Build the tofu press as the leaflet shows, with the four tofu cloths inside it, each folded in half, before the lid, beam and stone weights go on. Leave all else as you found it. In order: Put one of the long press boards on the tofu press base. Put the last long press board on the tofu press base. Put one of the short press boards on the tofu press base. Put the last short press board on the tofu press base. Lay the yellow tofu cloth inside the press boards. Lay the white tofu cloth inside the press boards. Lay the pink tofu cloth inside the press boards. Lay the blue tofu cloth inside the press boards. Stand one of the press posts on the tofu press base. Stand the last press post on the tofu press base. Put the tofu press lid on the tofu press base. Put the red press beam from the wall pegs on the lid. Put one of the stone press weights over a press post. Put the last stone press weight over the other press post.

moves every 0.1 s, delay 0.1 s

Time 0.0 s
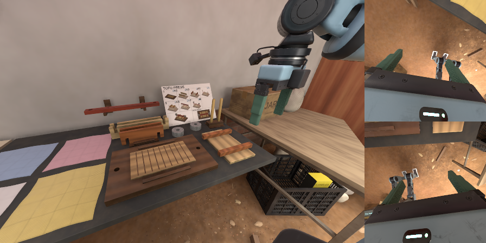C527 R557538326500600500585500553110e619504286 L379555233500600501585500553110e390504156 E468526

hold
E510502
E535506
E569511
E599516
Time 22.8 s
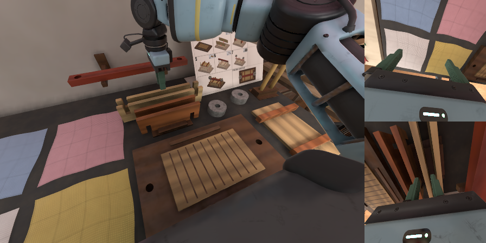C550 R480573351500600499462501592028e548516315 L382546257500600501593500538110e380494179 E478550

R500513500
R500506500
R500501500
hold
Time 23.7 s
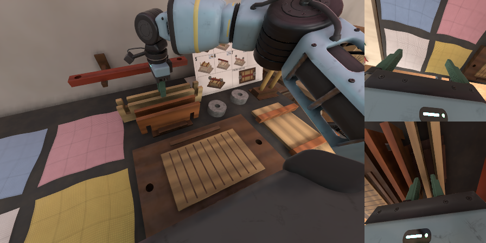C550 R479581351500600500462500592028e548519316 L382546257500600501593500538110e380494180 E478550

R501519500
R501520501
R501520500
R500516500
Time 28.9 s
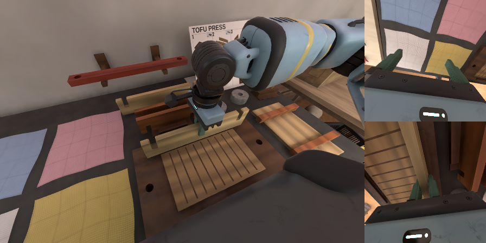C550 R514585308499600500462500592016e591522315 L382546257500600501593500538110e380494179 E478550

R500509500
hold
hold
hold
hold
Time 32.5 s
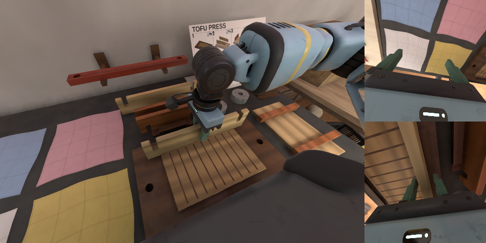C550 R514587307499600500462500592040e591524315 L383545257500600501593500538110e380494179 E478550

R500487500
R500479500
R500472500
R500469501e500483495
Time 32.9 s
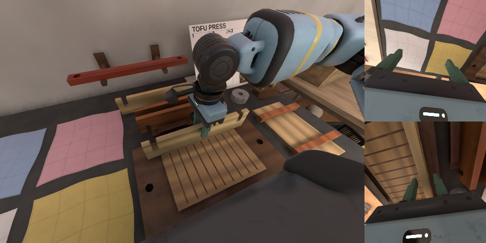C550 R514581307499600500462500593040e591521314 L383545257500600501593500538110e380494179 E478550

R498469502
R494474508
R489482516501500500500
R480490527
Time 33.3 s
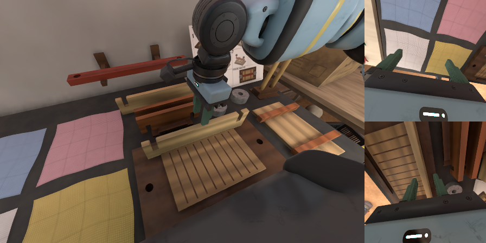C550 R512568310499600500462500592040e591515313 L383545257500600501593500538110e380494179 E478550

R473496536502500500500e474499507
R469499541502500501500e468499507
R468499543502500501500e467500506
R469499543502500501500e465501505
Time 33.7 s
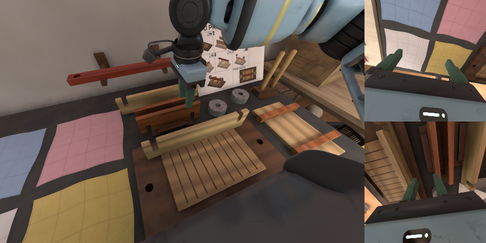C550 R501566326499600502462498592040e580515315 L383545257500600501593500538110e380494179 E478550

R469500543503500501500
R468499543503500501500
R468500542503500501500
R472501538e460505498
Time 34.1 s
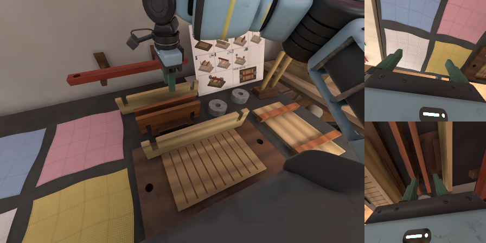C550 R487566344498600504462495592040e563516317 L383545257500600501593500538110e380494179 E478550

R476503533502500501500e464504496
R483508524
R489515516
R495523509
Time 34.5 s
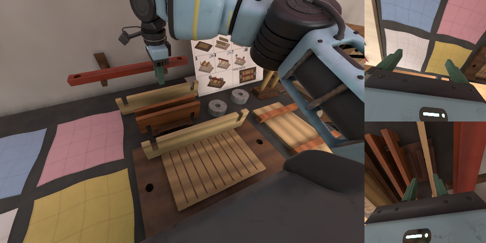C550 R478569357497600506462494592040e548519316 L382545257500600501593500538110e380494179 E478550

R497524505
R499520502
R499514501
R500507501501500500500
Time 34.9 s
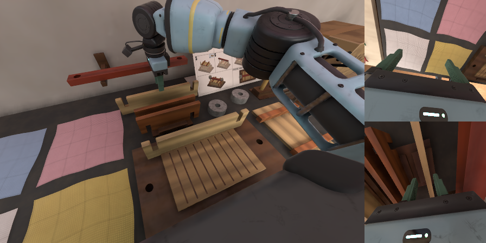C550 R476578358497600506462493592040e545524317 L383545257500600501593500538110e380494179 E478550

hold
R500500500
hold
R500501500
R500505500
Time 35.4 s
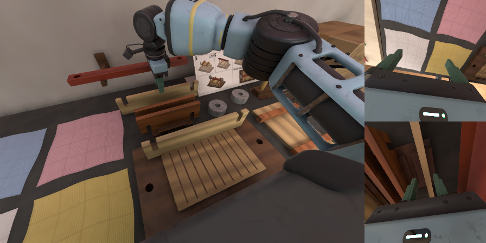C550 R476579359497600507462492592040e545525317 L383545257500600501593500538110e380494179 E478550

R500510501500500500497
R500515502
R499518502500500500495
R499519501
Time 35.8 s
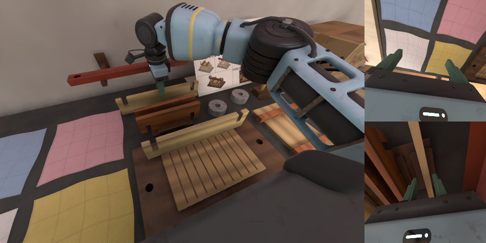C550 R476584359497600507462492592035e545528317 L383545257500600501593500538110e380494179 E478550

R499519501e498507501
R500515501e500503500
R499511501
hold
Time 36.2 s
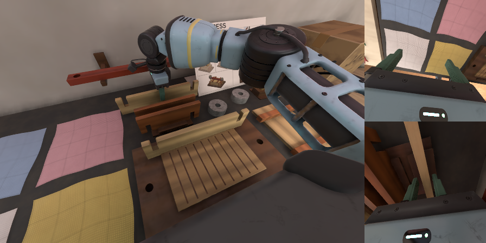C550 R476591359497600507462492592035e545530318 L383545257500600501593500538110e380494179 E478550

R500503500
hold
hold
R500500500500500500465
hold
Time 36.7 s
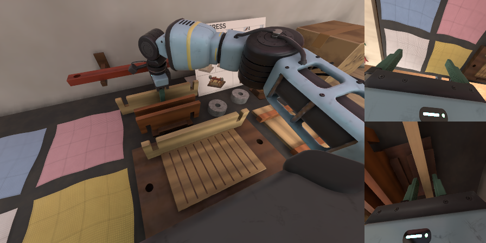C550 R476592359497600507462492592035e545531318 L383545257500600501593500538110e380494179 E478550

hold
hold
hold
hold
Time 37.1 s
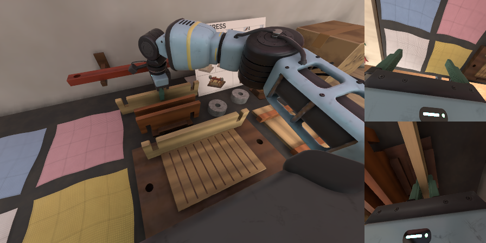C550 R476592360497600507462492592016e545531318 L383545257500600501593500538110e380494179 E478550

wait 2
R500495500
R500489499
R500484499
R501481498
R501480498
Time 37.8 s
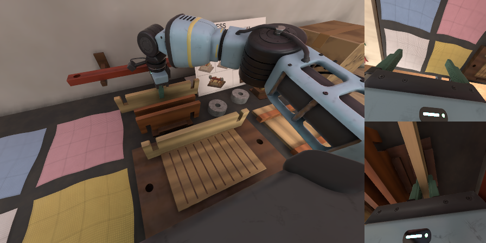C550 R476589359497600507462492592016e545530317 L383545257500600501593500538110e380494179 E478550

R501480497
R502477495
R503471493
R504467491e506480497
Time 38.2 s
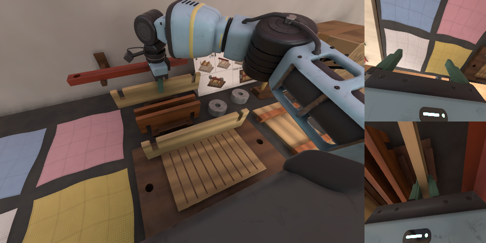C550 R477580358497600507462492592016e546525317 L383545257500600501593500538110e380494179 E478550

R505465490
R506467488
R509472485499500500500
R515480478
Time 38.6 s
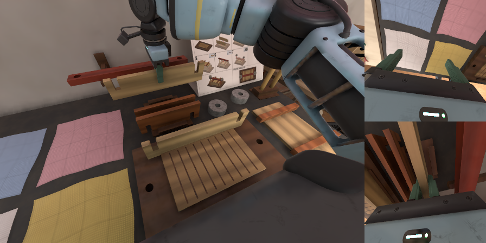C550 R479565354497600508462492592016e550518316 L383545257500600501593500538110e380494179 E478550

R521488471499500500500e532489500
R526495465498500499500e537491499
R528499461497500499500e537493498
R529500460
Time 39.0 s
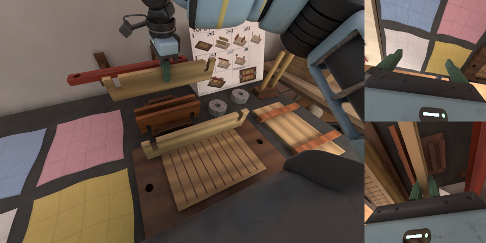C550 R487559342497600506462493592016e562513316 L383545257500600501593500538110e380494179 E478550

R530500460498500499500
R530499459497500499500
R530500459497500499500e531498494
R528501462498500499500e530498493
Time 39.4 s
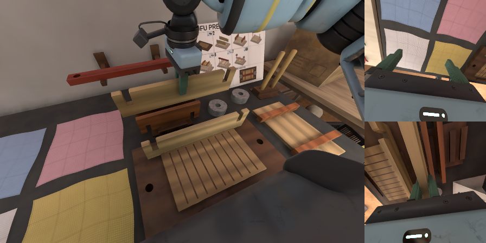C550 R500559324498600503462496592016e578511314 L383545256500600501593500538110e380494179 E478550

R526500464498500499500e526499493
R522500470498500499500e520500494
R517500476498500499500e515497494
R512500483
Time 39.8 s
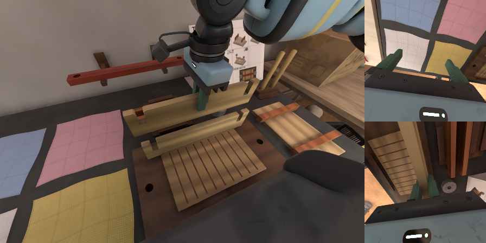C550 R512559309499600501462498593016e589511311 L383545257500600501593500538110e380494179 E478550

R508500488
R504499494
hold
hold
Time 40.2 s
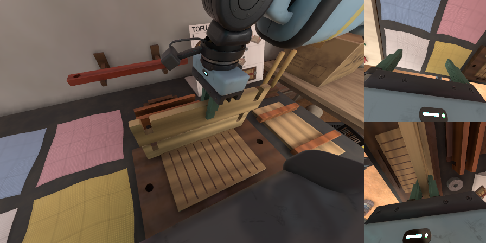C550 R516560303500600500462500593016e593510310 L383545257500600501593500538110e380494179 E478550

hold
B496500500
B483498500
B468496500
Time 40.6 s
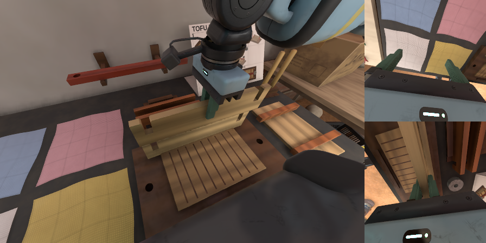C551 R516560303500600500462500593016e593510310 L383545256500600501593500538110e380494179 E478550

B457495500
B454495500
B461496500
B477497500
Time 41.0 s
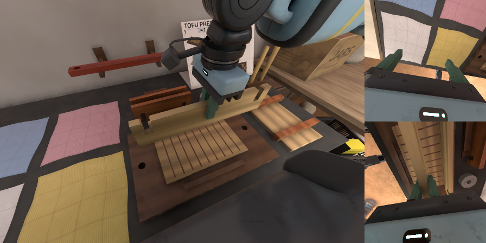C550 R516559304500600500462499593016e591511313 L382545257500600501593500538110e379494182 E478550

R498501503499500500500
hold
hold
hold
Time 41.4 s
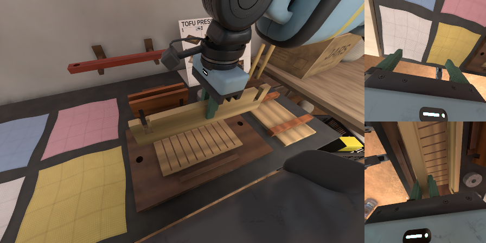C551 R516560303500600500462500593016e593510309 L383545256500600501593500538110e380494178 E478550

hold
hold
hold
hold
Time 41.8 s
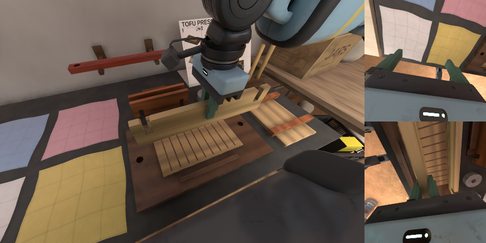C550 R516560303500600500462500593016e593511310 L383545257500600501593500538110e380494179 E478550

hold
R501501495
R503503489e501506502
R505504481e501509503
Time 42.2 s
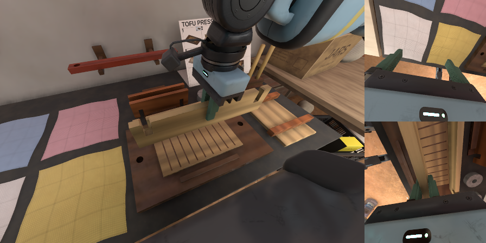C550 R516560302500600500462500593016e593511310 L383545257500600501593500538110e380494179 E478550

R506507476
R507510472
R507512472500500500500
R505515478
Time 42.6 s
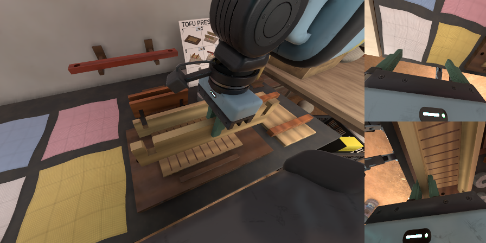C550 R519564291499600500462500593016e594513311 L383545257500600501593500538110e380494179 E478550

R503518486
R501522493
R501525497
R500525500e499511504
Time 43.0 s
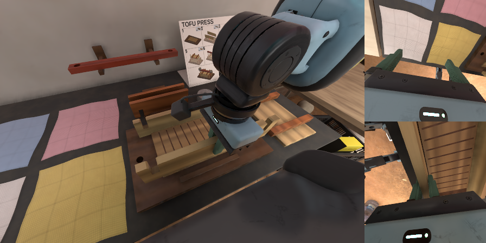C550 R520573286500600500462500593016e593516312 L383545257500600501593500538110e380494179 E478550

R500524500e498509503
R500518500
R500512500
R500506500
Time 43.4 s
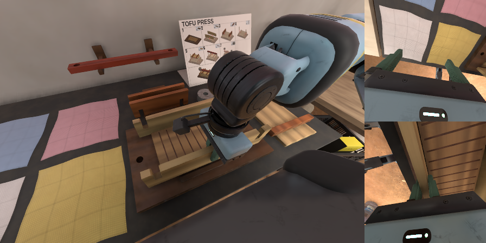C550 R520582286500600500462500593016e592520314 L383545256500600501593500538110e380494179 E478550

hold
hold
hold
R501501500
R501503500
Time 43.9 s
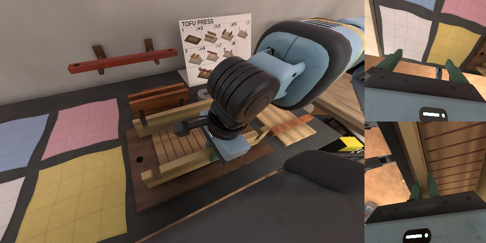C550 R520583286499600500462500593016e592521314 L383545257500600501593500538110e380494179 E478550

R501503500
R500503500
R500504500
R500504500
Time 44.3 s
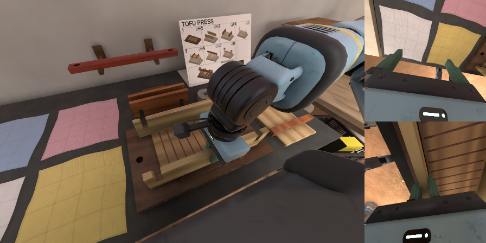C550 R520585286500600500462500593016e592522314 L383545257500600501593500538110e380494179 E478550

R500505500
R500506500
R500508500
R500510500
hold
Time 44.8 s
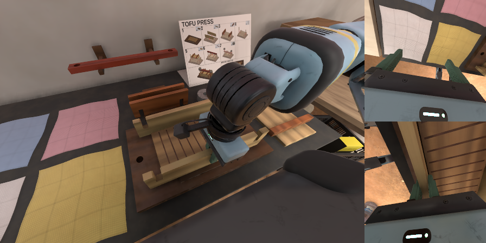C550 R520585286500600500462500593016e592523314 L383545257500600501593500538110e380494179 E478550

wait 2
R501504501
R501501501
R500498501
R500497501
hold
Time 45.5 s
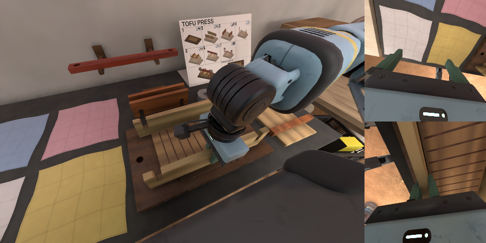C550 R520585286499600500462500593016e592523314 L383545257500600501593500538110e380494179 E478550

R500500500
R500502500
R500503500
R500503500
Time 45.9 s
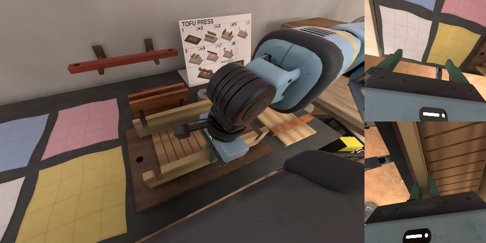C550 R520585286499600500462500593016e592523314 L383545257500600501593500538110e380494179 E478550

R500502500
hold
hold
R500501500
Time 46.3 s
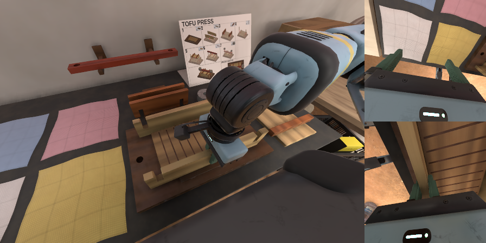C550 R520587286499600500462500593016e592524314 L383545257500600501593500538110e380494179 E478550

R499503500
R500503500
R500502500
hold
hold
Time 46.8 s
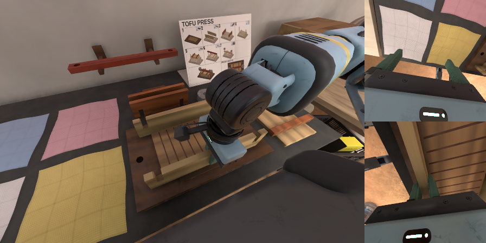C550 R520588286499600500462500593016e592525315 L383545257500600501593500538110e380494179 E478550

R500502500500500500520
hold
hold
hold
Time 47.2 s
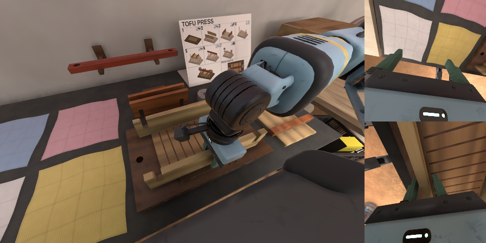C550 R520588286500600500462500593036e592525315 L383545257500600501593500538110e380494179 E478550

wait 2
R500495500
R500488500
R500480500e502486496
R500474500e502483495
